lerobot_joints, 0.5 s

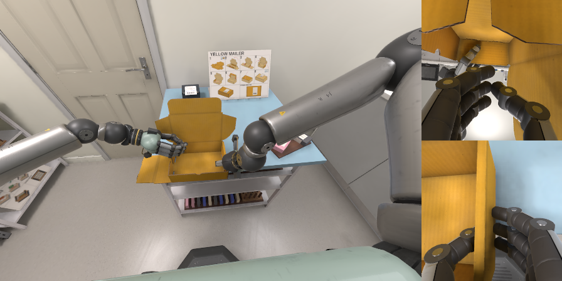R joints 117 29 -127 137 -55 -31 -81, 467 -107 34, 49 14 -86, 4 -99 -13, 5, tips 0 -15 144, 23 8 145, 0 8 145, -23 8 145. L joints 73 60 -82 108 -33 33 -30, 513 69 118, 0 -92 -40, 100 0 -2, 0, tips 0 8 146, 23 -5 147, 0 -7 148, -23 -6 147. Torso joints 683. Base. Head -6 47. Camera 134 -7 549, 68 -7 -73, -10 -99 0
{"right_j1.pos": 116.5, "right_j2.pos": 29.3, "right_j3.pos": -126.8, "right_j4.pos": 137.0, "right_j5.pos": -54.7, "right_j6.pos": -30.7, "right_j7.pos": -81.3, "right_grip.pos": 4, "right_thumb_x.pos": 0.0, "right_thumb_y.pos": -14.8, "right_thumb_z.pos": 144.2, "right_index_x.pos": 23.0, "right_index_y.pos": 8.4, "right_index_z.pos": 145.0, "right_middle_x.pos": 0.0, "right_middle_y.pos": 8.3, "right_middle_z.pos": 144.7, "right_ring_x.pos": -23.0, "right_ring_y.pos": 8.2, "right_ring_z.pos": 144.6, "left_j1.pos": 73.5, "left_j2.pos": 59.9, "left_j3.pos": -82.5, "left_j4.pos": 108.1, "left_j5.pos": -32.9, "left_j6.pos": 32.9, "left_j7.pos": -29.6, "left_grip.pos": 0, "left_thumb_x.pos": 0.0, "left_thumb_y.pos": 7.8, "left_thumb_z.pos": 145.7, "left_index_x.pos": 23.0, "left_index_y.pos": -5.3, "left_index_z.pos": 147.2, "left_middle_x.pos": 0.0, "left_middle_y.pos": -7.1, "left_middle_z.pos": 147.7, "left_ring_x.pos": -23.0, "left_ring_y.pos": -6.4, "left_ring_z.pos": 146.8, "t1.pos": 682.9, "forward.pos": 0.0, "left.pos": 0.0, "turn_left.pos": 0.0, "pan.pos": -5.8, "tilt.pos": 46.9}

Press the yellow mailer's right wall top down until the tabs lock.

{"right_j1.pos": 116.5, "right_j2.pos": 29.5, "right_j3.pos": -126.9, "right_j4.pos": 137.1, "right_j5.pos": -54.6, "right_j6.pos": -30.8, "right_j7.pos": -81.4, "right_grip.pos": 0, "right_thumb_x.pos": 0.0, "right_thumb_y.pos": -5.0, "right_thumb_z.pos": 139.7, "right_index_x.pos": 23.0, "right_index_y.pos": 5.4, "right_index_z.pos": 143.5, "right_middle_x.pos": 0.0, "right_middle_y.pos": 5.0, "right_middle_z.pos": 143.2, "right_ring_x.pos": -23.0, "right_ring_y.pos": 4.8, "right_ring_z.pos": 143.1, "left_j1.pos": 81.1, "left_j2.pos": 54.8, "left_j3.pos": -84.2, "left_j4.pos": 112.0, "left_j5.pos": -39.5, "left_j6.pos": 21.6, "left_j7.pos": -40.5, "left_grip.pos": 0, "left_thumb_x.pos": 0.0, "left_thumb_y.pos": 2.8, "left_thumb_z.pos": 143.7, "left_index_x.pos": 23.0, "left_index_y.pos": -2.1, "left_index_z.pos": 146.1, "left_middle_x.pos": 0.0, "left_middle_y.pos": -2.3, "left_middle_z.pos": 145.2, "left_ring_x.pos": -23.0, "left_ring_y.pos": -4.4, "left_ring_z.pos": 145.8, "t1.pos": 683.0, "forward.pos": 0.1, "left.pos": 0.1, "turn_left.pos": 0.0, "pan.pos": -5.8, "tilt.pos": 46.9}
